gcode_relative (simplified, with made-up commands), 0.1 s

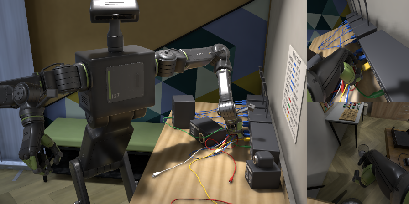R 423 -391 289, 28 46 -84, 60 -77 -22, 8, tips 18 31 106, 18 64 108, 6 44 74, -10 40 66, -21 39 60. L 202 559 47, 21 25 -95, 72 -69 -2, 6, tips 17 -32 107, 18 -62 108, 7 -43 74, -10 -40 66, -21 -39 59. Base. Camera 1278 -609 794, -80 50 -35, 53 85 0

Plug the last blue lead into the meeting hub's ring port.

T1 G91 G1 X0.0 Y0.0 Z0.0 A0.0 B0.0 C0.0 S7.8
T2 G91 G1 X0.6 Y-0.6 Z-5.2 A0.0 B0.0 C0.0 S5.7
